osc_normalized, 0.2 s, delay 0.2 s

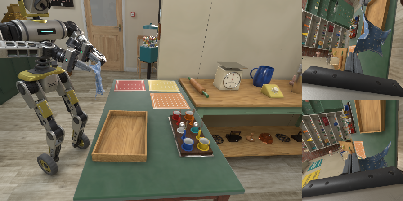R 525 -89 277, 80 42 -43, -38 -20 -90, 2. L 448 61 276, 92 5 -40, -38 -19 -90, 2. Base. Camera 1189 -696 543, -38 80 -46, 89 45 4

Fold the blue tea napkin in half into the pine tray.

[-0.005, -0.009, 0.011, 0.004, -0.003, -0.003, 0.98, -0.002, -0.005, 0.010, 0.005, -0.003, -0.007, 1.00, 0.000, 0.000, 0.000]
